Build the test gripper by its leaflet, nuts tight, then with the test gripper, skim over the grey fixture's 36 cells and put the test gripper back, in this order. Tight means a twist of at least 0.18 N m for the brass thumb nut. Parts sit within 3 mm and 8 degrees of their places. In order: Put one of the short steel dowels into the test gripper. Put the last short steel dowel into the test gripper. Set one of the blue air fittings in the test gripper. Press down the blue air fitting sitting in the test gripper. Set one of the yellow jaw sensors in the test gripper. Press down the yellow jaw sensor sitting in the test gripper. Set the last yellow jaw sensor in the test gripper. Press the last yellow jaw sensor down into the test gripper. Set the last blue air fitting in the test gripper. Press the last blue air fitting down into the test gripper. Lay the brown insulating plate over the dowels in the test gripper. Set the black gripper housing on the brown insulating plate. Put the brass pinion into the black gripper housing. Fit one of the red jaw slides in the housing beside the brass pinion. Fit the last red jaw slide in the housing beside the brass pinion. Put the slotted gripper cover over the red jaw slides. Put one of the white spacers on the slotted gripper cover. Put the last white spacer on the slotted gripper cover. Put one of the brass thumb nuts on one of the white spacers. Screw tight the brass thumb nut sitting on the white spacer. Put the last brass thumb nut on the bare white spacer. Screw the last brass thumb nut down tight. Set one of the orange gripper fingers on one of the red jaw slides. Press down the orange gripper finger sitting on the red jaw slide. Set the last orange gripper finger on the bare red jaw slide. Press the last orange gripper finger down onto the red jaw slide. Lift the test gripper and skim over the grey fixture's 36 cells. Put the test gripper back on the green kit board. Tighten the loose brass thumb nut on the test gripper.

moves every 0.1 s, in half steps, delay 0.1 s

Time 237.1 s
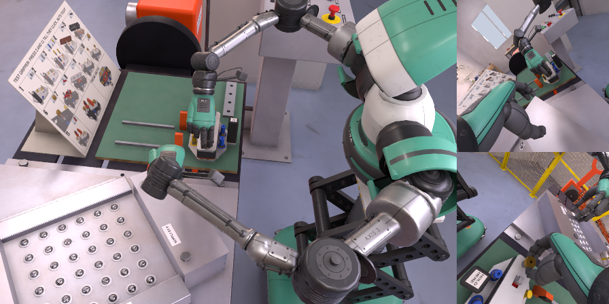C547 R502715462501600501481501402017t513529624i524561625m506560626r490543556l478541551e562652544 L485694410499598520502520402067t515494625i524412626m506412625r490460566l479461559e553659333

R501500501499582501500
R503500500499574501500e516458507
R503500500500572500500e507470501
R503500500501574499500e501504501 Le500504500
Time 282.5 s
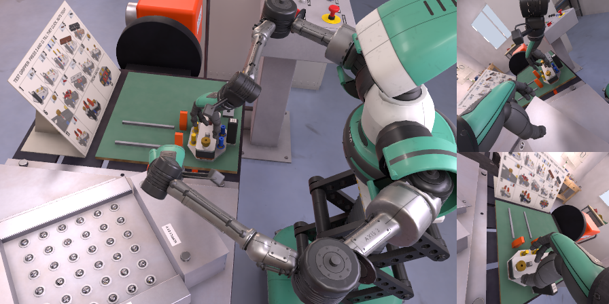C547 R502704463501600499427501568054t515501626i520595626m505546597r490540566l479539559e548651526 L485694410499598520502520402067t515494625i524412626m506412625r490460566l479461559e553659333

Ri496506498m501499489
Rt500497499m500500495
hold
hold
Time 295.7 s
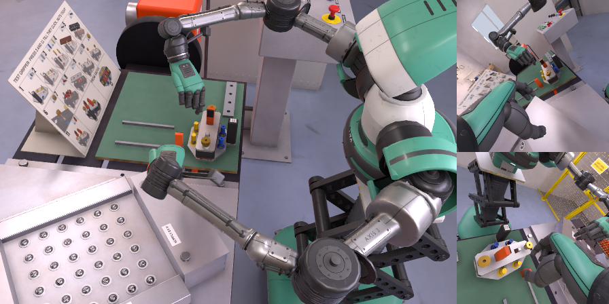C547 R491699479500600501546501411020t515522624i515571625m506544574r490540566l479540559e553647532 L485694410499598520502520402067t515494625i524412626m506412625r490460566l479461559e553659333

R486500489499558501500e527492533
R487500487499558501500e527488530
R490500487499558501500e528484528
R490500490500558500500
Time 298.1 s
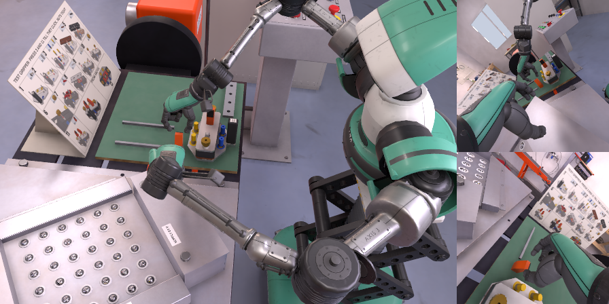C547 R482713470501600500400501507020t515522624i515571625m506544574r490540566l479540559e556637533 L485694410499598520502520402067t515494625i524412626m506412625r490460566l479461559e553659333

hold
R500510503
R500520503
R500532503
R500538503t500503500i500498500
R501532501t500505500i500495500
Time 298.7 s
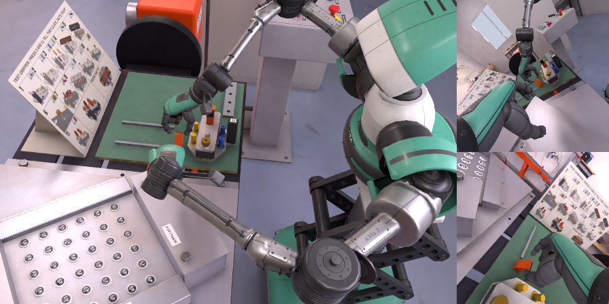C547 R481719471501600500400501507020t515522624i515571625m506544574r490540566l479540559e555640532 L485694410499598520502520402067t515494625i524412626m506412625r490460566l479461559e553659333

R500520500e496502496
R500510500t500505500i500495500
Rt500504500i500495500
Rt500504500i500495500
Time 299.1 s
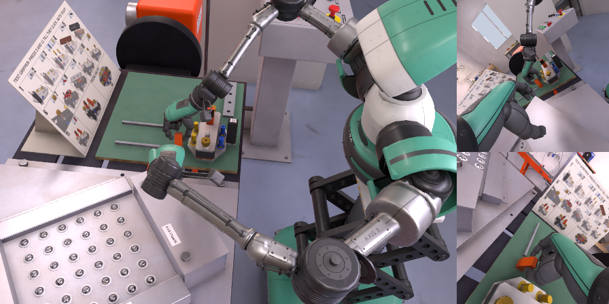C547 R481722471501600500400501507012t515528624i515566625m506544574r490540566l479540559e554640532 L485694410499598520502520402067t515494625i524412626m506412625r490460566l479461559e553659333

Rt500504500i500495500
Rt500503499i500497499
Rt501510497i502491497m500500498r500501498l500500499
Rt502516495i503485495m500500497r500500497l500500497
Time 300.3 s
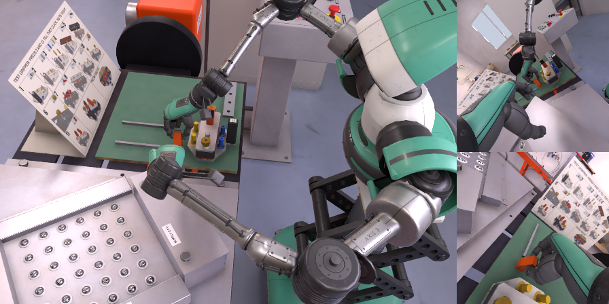C547 R481719471501600500400501507007t515531624i516562625m507544567r491540559l479540553e555638532 L485694410499598520502520402067t515494625i524412626m506412625r490460566l479461559e553659333

R517418503500502500500e527466516
R534418503e534462520
R561442505499502499500t502517495m500501498r499501498l500501499e539472528
R582470506e542486534
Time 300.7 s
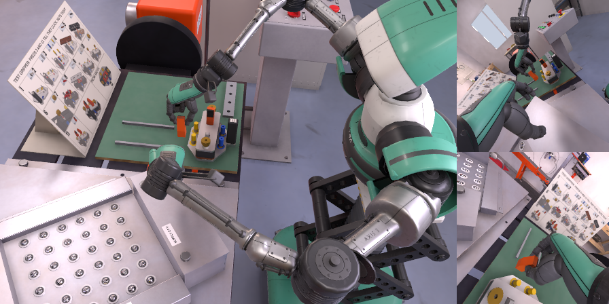C547 R486703471501600500400501508007t515531624i515562625m507544564r491541558l479541552e562632537 L485694410499598520502520402067t515494625i524412626m506412625r490460566l479461559e553659333

R579496506501502499500e535498533
R562508506501502499500r500502499e525500523
R535516502e511502511
R516518501
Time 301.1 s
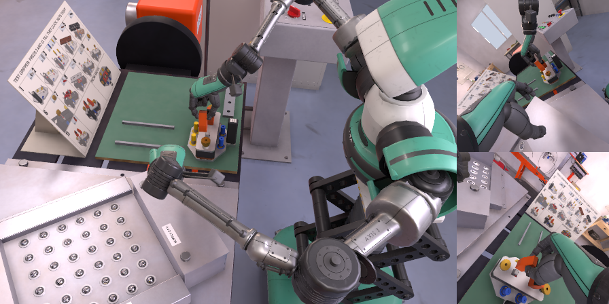C547 R501702473501600499400501510008t515531624i515562625m507545563r490543556l478542551e568631542 L485694410499598520502520402067t515494625i524412626m506412625r490460566l479461559e553659333

R506514500
hold
hold
hold
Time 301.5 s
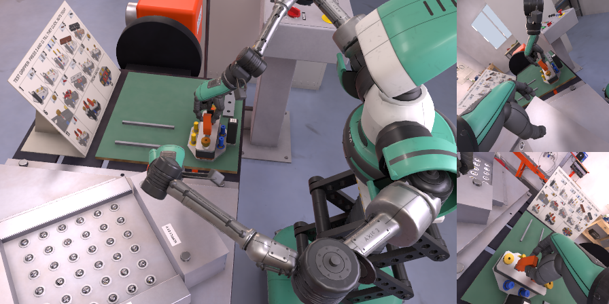C547 R502704473501600500400501510008t515531624i515562625m507545563r490543556l478542551e568632542 L485694410499598520502520402067t515494625i524412626m506412625r490460566l479461559e553659333

hold
R503502500500500503500
R503504500501500507500
R504504501503500508500
R504504501503500508500
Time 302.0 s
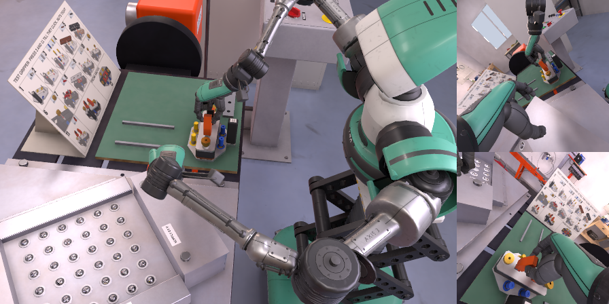C547 R503705473497600501401497510008t515531624i515562625m507545563r490543556l478542551e568633543 L485694410499598520502520402067t515494625i524412626m506412625r490460566l479461559e553659333

R503506500
R501508499
R500512500
R500514500
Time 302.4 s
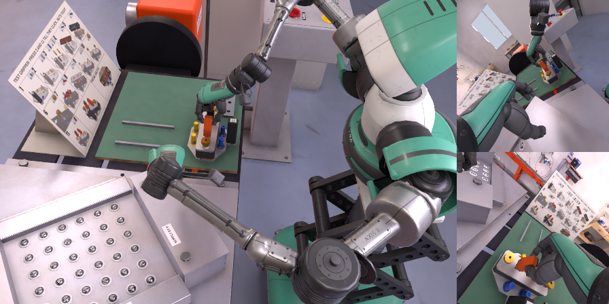C547 R503707473495600501401495510008t515531624i515562625m507545563r490543556l478542551e567633543 L485694410499598520502520402067t515494625i524412626m506412625r490460566l479461559e553659333

R500514500
R500512500
R500508500e497510503
hold
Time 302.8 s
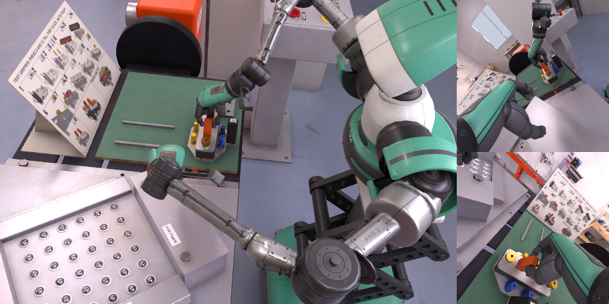C547 R503710473495600501401495510008t515531624i515562625m507545563r490543556l478542551e567635543 L485694410499598520502520402067t515494625i524412626m506412625r490460566l479461559e553659333

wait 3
Rt500509498i501492498
Rt501500500i500499500
R500498500t500499500i500501500
Rt500499500i500501500
R500488500t500498500i500502500
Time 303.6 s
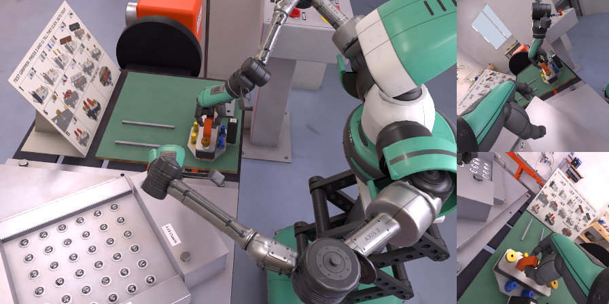C547 R503709473495600501401495510011t515529624i515564626m507545563r490543556l478542551e567635543 L485694410499598520502520402067t515494625i524412626m506412625r490460566l479461559e553659333

R503476500t500498500i500502500
R506462500499500496500t500496500i500504500
R510456501t500497500m500500502r500499502l500499501
R521476502499500496500i500503500m500499506r500498506l500500503
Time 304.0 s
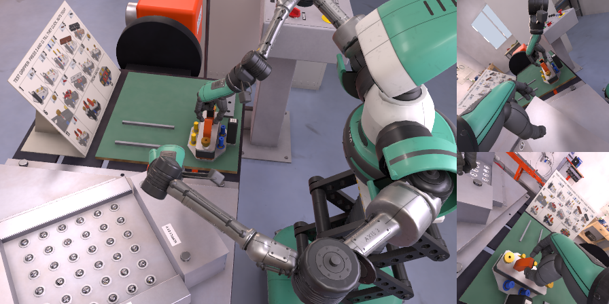C547 R504702473497600500401497510016t515525624i515568626m507545563r490543556l478542551e569634544 L485694410499598520502520402067t515494625i524412626m506412625r490460566l479461559e553659333

R530502504499500493500r500499504l500499504
R521520504m499500506r500497504l501498506
R507524501m500500502r500498504
R504528499499500496500m500500502e493504496
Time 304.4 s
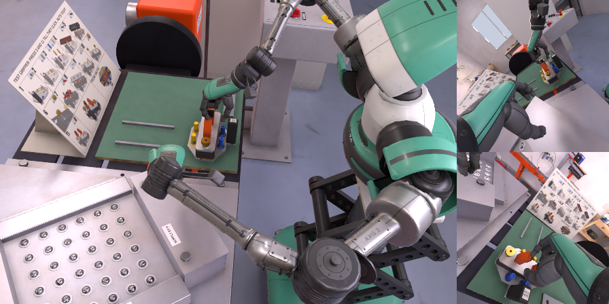C547 R508703473499600500400499510017t515525624i515569625m506544570r490540562l479539557e571635546 L485694410499598520502520402067t515494625i524412626m506412625r490460566l479461559e553659333

R503534500m500500502l500500502e492504494
Rr500501502
R504532501m500500502
Ri500502501m500500502
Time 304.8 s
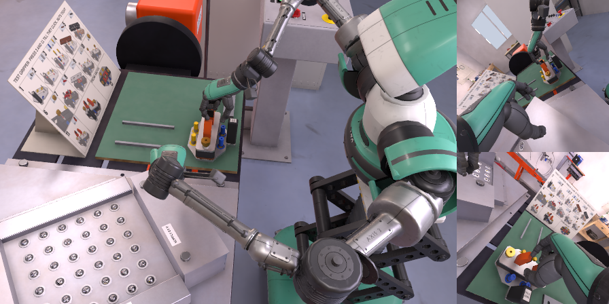C547 R507704473497600499401497510016t515525624i515568624m507544572r490540565l478539559e571634546 L485694410499598520502520402067t515494625i524412626m506412625r490460566l479461559e553659333

R506532500
Ri500503502
R506532500501500490500
hold
Ri501503502
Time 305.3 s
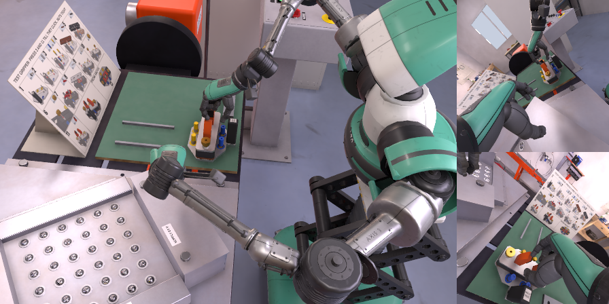C547 R508704473497600499401497510016t515525624i515568625m507544573r490540565l478539559e570634546 L485694410499598520502520402067t515494625i524412626m506412625r490460566l479461559e553659333

R504530501 L496500501
R504522501 L497494508501498499500
R503510500500498492500t500499500i501505501m500500501 L500490520500494497500
R504494501501486493500 L508492542501482496500
R507480501504470496500 L518494567503470492500
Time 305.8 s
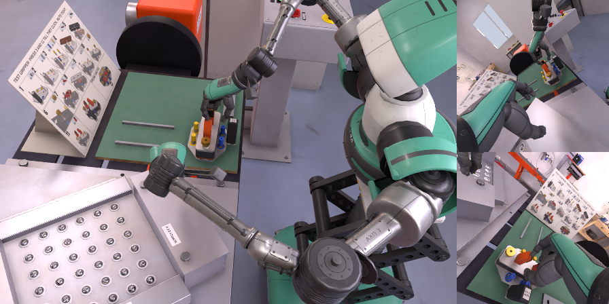C547 R508703473499600500400499509018t515524624i515570626m507544574r490540565l478539559e572634547 L486693413500598521506521402067t515494625i524412626m506412625r490460566l479461559e553659333

R511472503504456499500i500501500 L525496582506458489500e504478496
R516476504506450500500i499498499r500500501e539508528 L529498589507448487500
R517486506506448503500e539514528 L529500589509444489500
R517492506504448504500 L527500584510444490500
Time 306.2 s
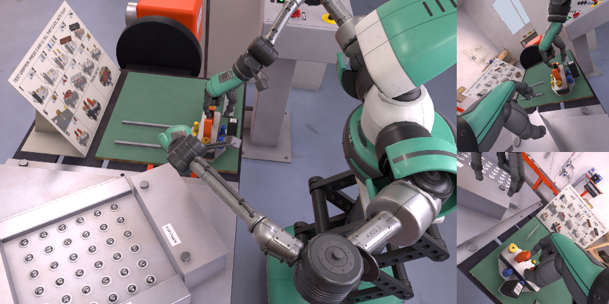C547 R511698474499600504403500476019t515524624i515572626m507544574r490540566l478539559e579637552 L491692430500597524539522411067t515494625i524412626m506412625r490460566l479461559e553652333

R517496506503452503500i500499500 L524502575511448492500
R517498506503456503500 L522502568513452493500e486468528
R517500506504454504500 L524504567511452494500e477504531
R517500506504452504500 L527506572511448494500e464534544
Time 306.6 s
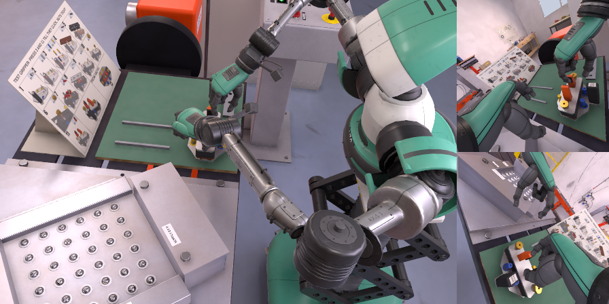C547 R514698475495600505417498444018t515524624i515571625m507544574r490540566l478539559e586642557 L496692447496595531570525433067t515494625i524412626m506412625r490460566l479461559e550646339

R517500506503450506500 L524514575514444494500
R520502509501448504500 L519540571516442496500
R518504510501446504500 L515562555514446500500
R520508509501444507500 L510574530513454501500
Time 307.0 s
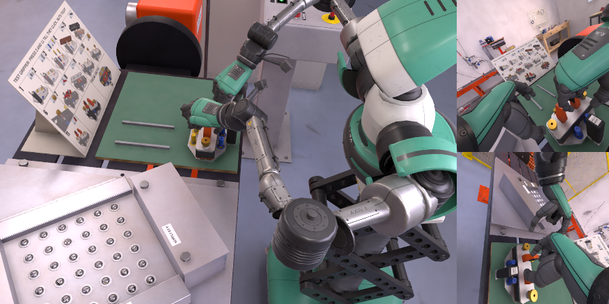C547 R518698477489599504444497417018t515524624i515570625m507544574r490540566l478539559e591647560 L500698462485592537591528468067t515494625i524412626m506412625r490460566l479461559e541656352

R518510507501446507500 L506570509510464501500e487552538
R514516506500448506500 L501552499506478500500e494532523
R510520504499454504500 L501532499503490500500
R506522503500468503500
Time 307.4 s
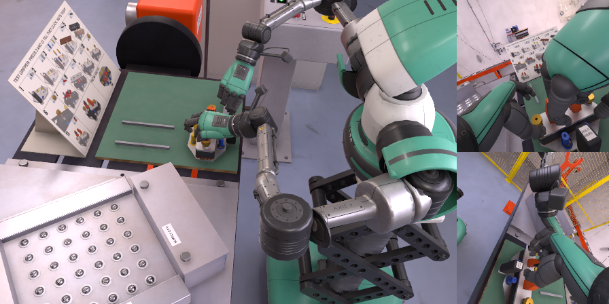C547 R521700478484599498480495402018t515524624i515570625m507544574r490540566l478539559e592650560 L501710464476589539595529491067t515494625i524412626m506412625r490460566l479461559e540664358

R501516501501484501500 L500504500
R500508500500494500500
hold
hold
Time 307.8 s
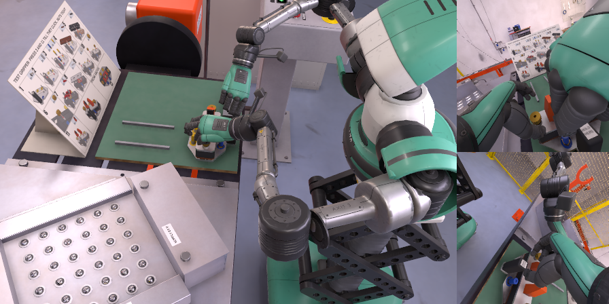C547 R521703478483598496491494401018t515524624i515570625m507544574r490540566l478539559e591650560 L501711465476589539595529491067t515494625i524412626m506412625r490460566l479461559e540665358

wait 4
L500500500
hold
hold
R500512497 L503510500
R500524497501500501500 L506520500
R499538499 L507534501
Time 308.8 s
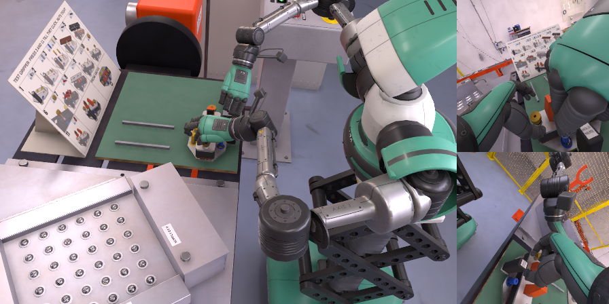C547 R521705478483598496491494401018t515524624i515570625m507544574r490540566l478539559e590651560 L501713465476589539595529491067t515494625i524412626m506412625r490460566l479461559e540666358

R499546499e490502499 L507544501
R500540500501500501500 L504548501
R503526500t500502500i500497500 L500544500t500498500i500502500m500503500e501518504
R503514500t500504500i500495500 L500534500t500496500i500504500m500505500
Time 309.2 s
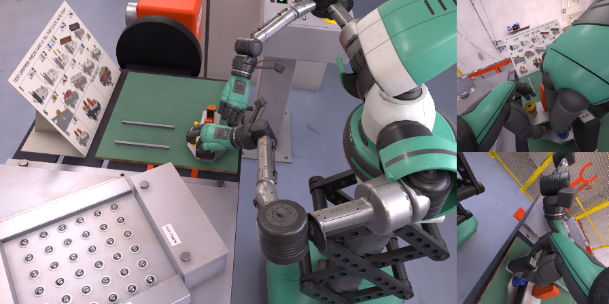C547 R521713478482598497491495401018t515524624i515570625m507544574r490540566l478539559e589651560 L502722465476589539595529491067t515494625i524412626m506412625r490460566l479461559e540671359

Ri500495500 L500520500i500504500
Rt500499500i500495500 L501510499t500496500i500504500m500505500
Ri500495500 Lt500496500i500505500m500505500
Ri499495500 L500504500t499496500m500505500
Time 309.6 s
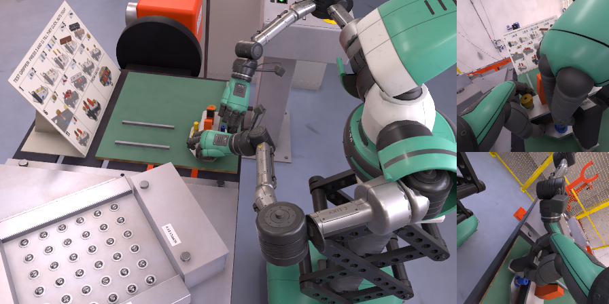C547 R521714478482598497491495401015t515525624i516566626m507544574r490540566l478539559e589652560 L502726465476589539595529491058t516490625i524416626m506418625r490460566l478461560e540672359

Ri499493499 Lt499501500m501500500
Ri499492499 Li500505500
Lm500499500
Ri499492499
Ri500491499
Li499505500
Ri500489499
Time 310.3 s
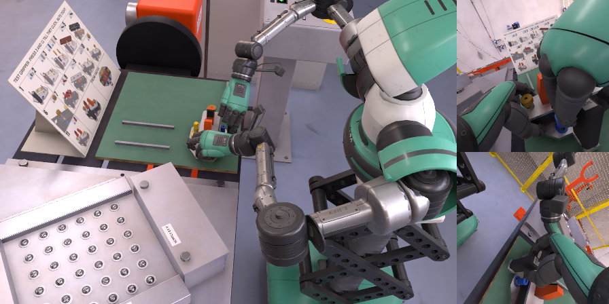C547 R521714478482598497491495401014t515524624i517564627m507542572r490540566l478539559e589652560 L502726465476589539595529491057t516491625i524417626m506419625r490460566l478461560e540672359

Ri500489498 Lt499492499i499504499m500504499
Ri500488498 Lt501474496i499513498m500513497r500500498l501499498
Rt501512498i502483494m499501500r500500499 Lt502458489i498521496m500520494r500500497
Rt503529491i506468485m500501498r500500497l501500498 Lt503455487i498524496m499521493l501499497
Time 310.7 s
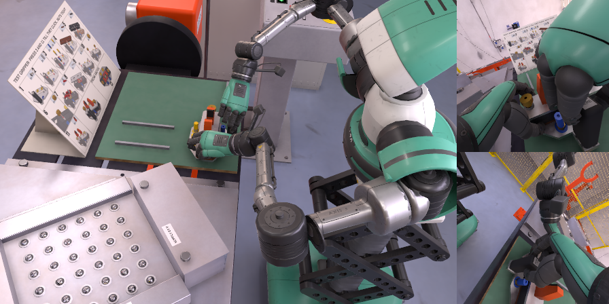C547 R521714478482598497491495401011t515525624i516560627m507543573r490540566l478539559e589652560 L502726465477589539595529491054t516488624i524417625m506421625r491460564l478461558e540672359

Rt505542481i509456472m500500497 Lt503454486i498526496m499523493r500500497
Rt506542480i510456471m500500497r500500497l501501497 L500500500r499500497l501499498
Rm499500497r500500497 Lt503455484i498527495m500522493r499500497l501499498
Rt505541480r500500497l501501498 L500500500501500501500r500500497l500499498
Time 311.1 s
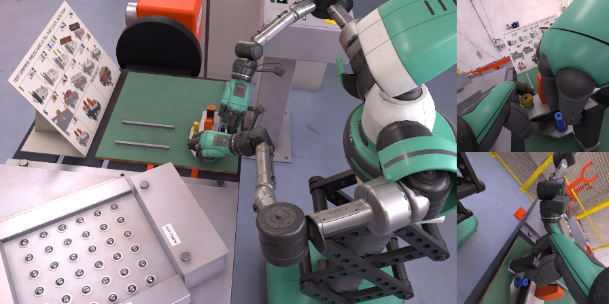C547 R521714478482598497491495401010t515527624i516558627m507544571r491540563l478540556e589652560 L502726465477589539596528491050t517486624i524418625m506423625r490460561l478460555e540672359

Rm500500497r500500497l501501498 Lr500500497l500499498
Rm500500497l500501498 Ll500499498
Rr499500497l500501498 L501500501r500499498l501499498
Lr500499498l501499498
Rt505540481m499500497r499501497l500501498
hold
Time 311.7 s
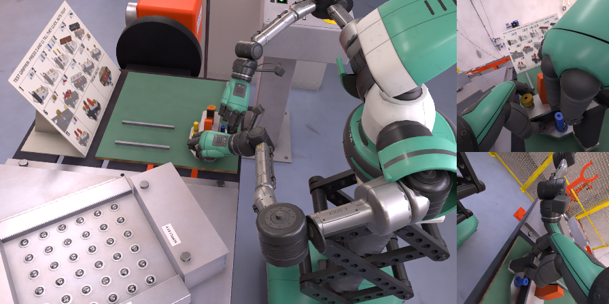C547 R521714478482598497491495401010t515527624i516559627m507546570r490540558l477542552e589652560 L502726465478589540596527491052t517486624i524417625m506422625r491459557l477458552e540672359

Lr499499499
hold
Rm500500497r500502499l501499499
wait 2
R500494500 L500496503
R500490500 L500490503
R500478500 L501480501
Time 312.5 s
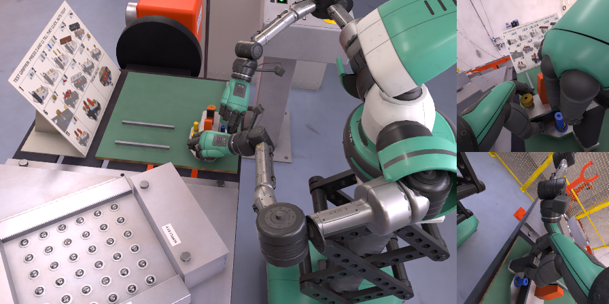C547 R521714478483598497491495401011t515527624i516559627m507547568r491541556l477542551e589652560 L502726465479589539596527491052t517487624i524418625m506422625r490459556l477458551e540672359

R500466500 L501468501
R501460499 L500462500
R503452497 L501462499e497480497
R503460497 L503472500
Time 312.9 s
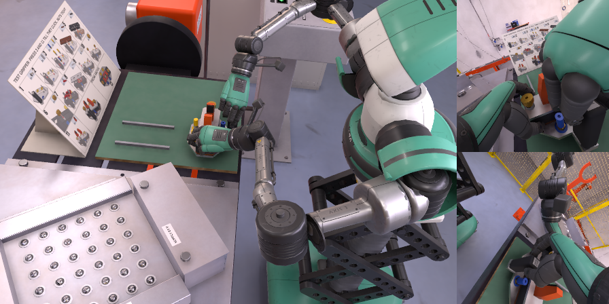C547 R521708478482598497491495401011t515526624i516558626m507547567r491542556l477542551e590651560 L502720465479589539596527491053t517487624i524417626m506422625r490459556l477458551e540669358

R503472497 L501482499
L501492499
hold
hold
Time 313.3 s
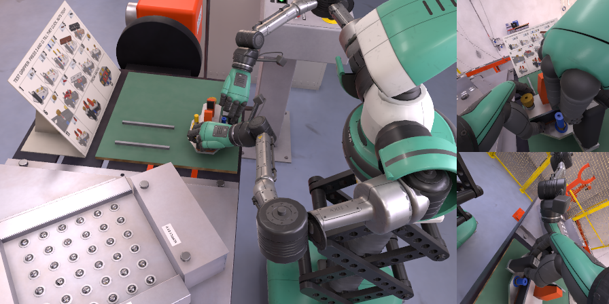C547 R521706478482598497491495401011t515526624i516558626m507547567r491542556l477542551e590651560 L502718465479589539596527491053t517487624i524417626m506422625r490459556l477458551e540667358

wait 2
R501482499 L501490499
R503472497 L501480499
R504456499 L503462500r499498500
R504442499501498499500 L504448499t502453485
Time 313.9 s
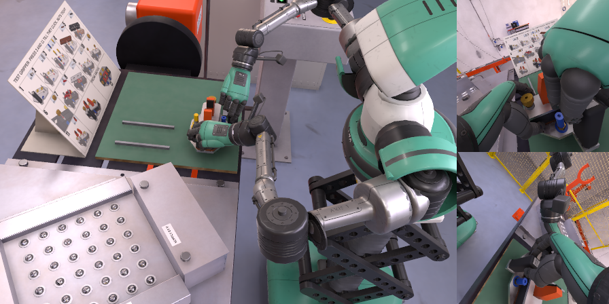C547 R521704478482598497491495401011t515526624i516558626m507547567r490542556l477542551e590650560 L502715465479589539596526491053t517487624i524417626m506422625r490459556l477458551e540666358

R501424496 L501432496501498507500e500466494
R499414490501498501500 L497422492501496507500l501501499e500458494
R486414474501496501500 L486420474
R475426457501496501500e452454472 L476430456500496506500
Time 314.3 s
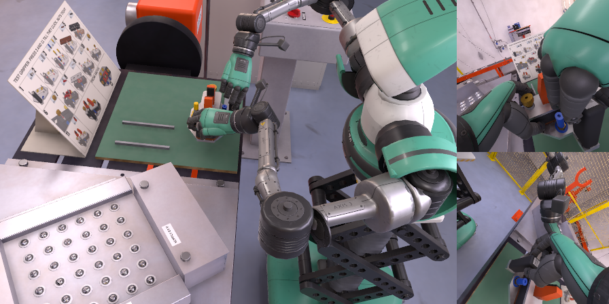C547 R520689477482598497492496400011t515526624i516558626m507547567r490542556l477541551e587645558 L501701464478589540596527492053t517487624i524417626m506422626r490458556l477458551e540658355

R461446440501496501500e439450462 L462450439501496507500t502453483i498527494m499526491
R454464430t504542480i509457472m499499498r499501500e434452453 L456472431501496507500m499525491
R452480426501496501500e430462446 L455486426501496507500m499526491
R451486428e432470443 L454490425501496507500r500499500
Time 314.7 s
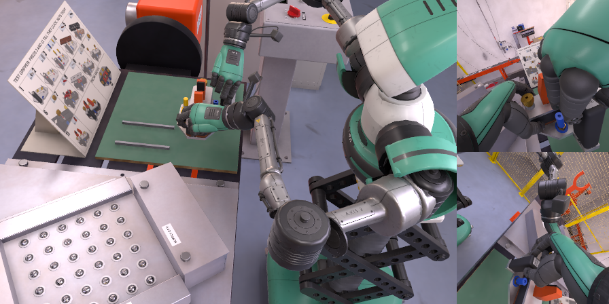C547 R511681464482598497495496400011t516526624i516558626m507547567r490542556l476541551e574636549 L493692450477589539596527495051t517486624i523418626m506422626r490457556l476458551e546655343

R451488428500496503500e435478440 L455494426501496507500
R452488426500496503500e439478436 L454494428501496507500m500527490
R454490428e444484435 L455496426501496507500
R452488426500496503500e444492429 L455494426501496507500
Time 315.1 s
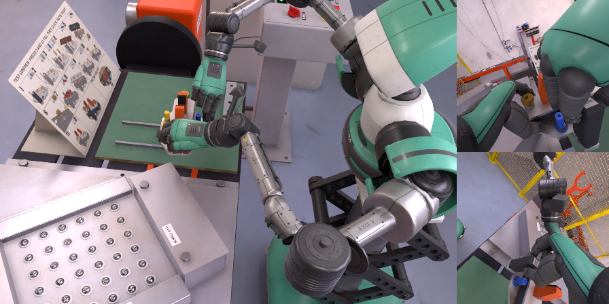C547 R500680448482598497498497400011t516526624i517558626m507547567r490542556l476541551e560632535 L482692434475589539596528497052t517487624i523418626m506422626r490457556l477458551e553655334

R452488426e447498426 L455496426501496507500
R451488428501498504500e452498423 L454496428501496507500
R452486429501498504500e459498422 L455494429501496507500
R456488433500496503500e464502421 L459496433
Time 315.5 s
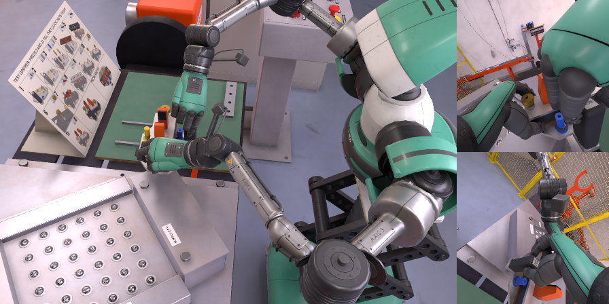C547 R489680433482598498501498400011t516526624i517558626m507547567r490543556l476541551e549632518 L471692418473588539596529500052t517487624i524418626m506422626r490457556l477458551e558655328

R465488442e472506432 L466494443500498506500
R472488455e479508445 L473494456
R482488470500500503500e489500460 L482494473500498508500
R490488484 L490492484
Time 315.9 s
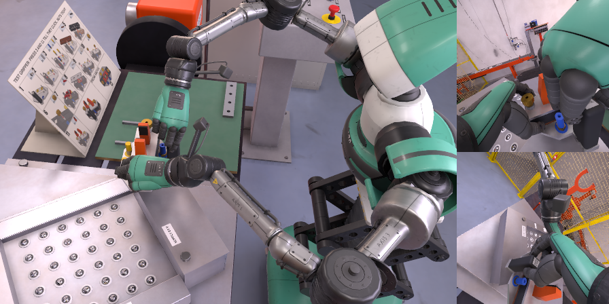C547 R481680421481598497502497400011t516526624i517558626m506547566r490543556l476541551e545634506 L463692406473588538596528502051t517487624i523420626m506422626r490457556l477458551e560655325

hold
R504490499 L503496500
Rt502542479m500499498
hold
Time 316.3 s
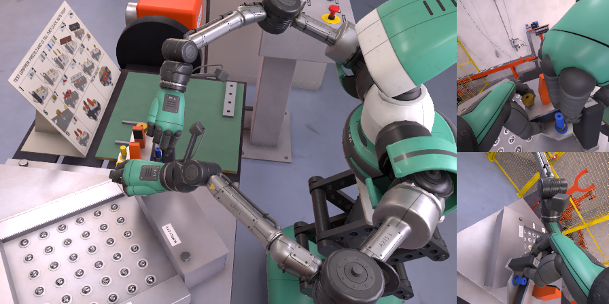C547 R480680419481598497502497400011t516526624i516558626m506546566r490543556l476541551e544634505 L462691404472588538596529502051t516487624i524421626m506421627r490457556l477459551e561655325

L504496504
R507488504 L506494506 B500500501
R508488509 L507494510 B501501502
R508488511501502501500 L507494516500502506500 B502502504
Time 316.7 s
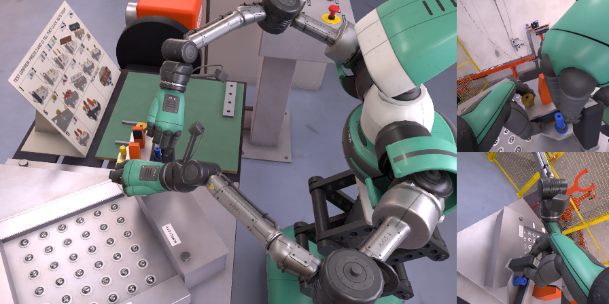C547 R480680420481598497502497400011t515526624i517558626m507546564r490543556l476541551e544634505 L462692404472588538596529502051t516487624i524421626m506422627r490457556l477459551e561655325

R510488516 L507496521 B503503505
R511490520501502499500 L508496523500504506500 B504504506
R513490527500502500500 L510496530 B505505508
R515490530501504501500 L511496534500504506500 B506506509
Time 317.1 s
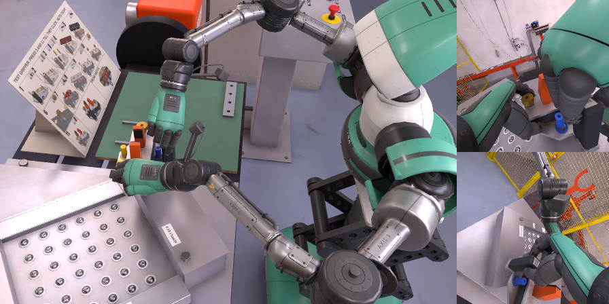C547 R480680420481598497502497400011t516526624i517558626m507546564r490543556l476541551e543634507 L462691405472588539596529502050t516487624i524422626m506421627r490457556l477459551e559656324

R517488534501504501500 L513496538500504506500m499528488 B506507510
R517488537500504500500e515492535 L513496541500504506500 B507507512
R518490541500504500500e518492538 L515496544500504506500e486500514 B508508513
R520490545501506499500e521488541 L515494550500506506500e484496515 B508509514
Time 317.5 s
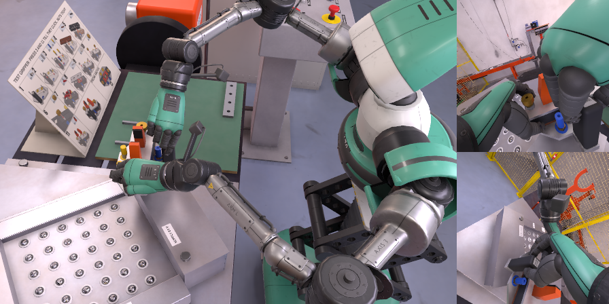C547 R480680420480598497502497400011t516526624i517558626m507546564r490543556l476541551e540633509 L462692405472588539596529502051t516487624i524421626m505422627r490457556l477459551e557656322

R521490550501506499500e524488544 L515496555500506506500e482498518 B509510515
R524488550501506501500e525492545 L518494555500506506500 B510510516
R524488552501506501500e528494548 L518494558500506506500 B510510517
R522490557500506500500e532492550 L517494562500506506500 B510511517
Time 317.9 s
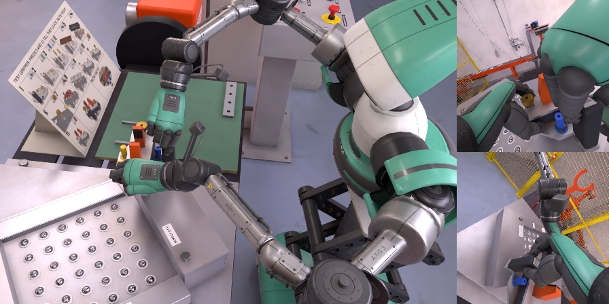C547 R480680420480598497502497400011t516526624i517558626m507546564r490543556l476541551e538631511 L462692405473588538596529502051t516487624i523420626m505422627r490457556l477459551e553655319

R525490560501506499500 L520496565500508506500 B511511518
R527488561503508500500 L521496567500508506500 B511512519
R527490561501508501500 L521496567500508506500 B511512519
R528488562500508500500 L521494567500508506500 B512512519
